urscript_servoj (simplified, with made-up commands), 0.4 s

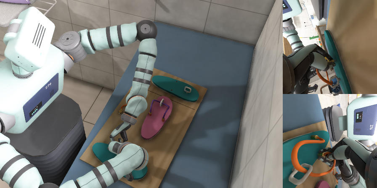R joints 88 32 -64 79 160 -109 -98, 456 33 863, -5 53 -84, -100 -9 0, 0, tips 10 37 105, 14 42 105, 5 38 56. L joints 109 64 -117 120 29 15 -22, 456 33 840, 56 -56 -61, 71 71 0, 0, tips 12 -32 104, 13 -50 105, 6 -38 53. Torso joints 152. Base. Camera 768 -415 1874, -29 56 -78, 87 49 3
right: servoj([1.5422, 0.5612, -1.1220, 1.3726, 2.8005, -1.8974, -1.7040])
right: rq_move(255)
right: set_thumb([0.010, 0.037, 0.105])
right: set_index([0.014, 0.042, 0.105])
right: set_middle([0.005, 0.038, 0.056])
left: servoj([1.9070, 1.1094, -2.0388, 2.0944, 0.5022, 0.2674, -0.3892])
left: rq_move(255)
left: set_thumb([0.012, -0.032, 0.104])
left: set_index([0.013, -0.050, 0.105])
left: set_middle([0.006, -0.038, 0.053])
set_torso([0.152])
set_base([0.000, 0.000, 0.0000])

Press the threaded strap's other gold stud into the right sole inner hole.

right: servoj([1.5451, 0.5620, -1.1219, 1.3732, 2.8025, -1.8985, -1.7018])
right: set_thumb([0.016, 0.060, 0.096])
right: set_index([0.018, 0.023, 0.096])
right: set_middle([0.005, 0.038, 0.053])
left: servoj([1.9013, 1.1011, -2.0381, 2.0854, 0.5022, 0.2642, -0.3904])
left: rq_move(254)
left: set_thumb([0.019, -0.066, 0.083])
left: set_index([0.021, -0.016, 0.083])
left: set_middle([0.006, -0.037, 0.053])
